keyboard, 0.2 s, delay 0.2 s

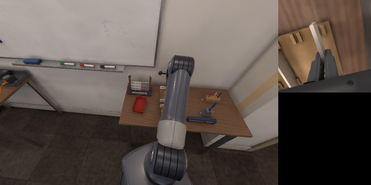R 246 703 668, 1 100 0, 11 0 99, 5. Base. Camera 772, 0 75 66, 100 0 0

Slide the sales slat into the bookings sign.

> a9 r46 w1 x5
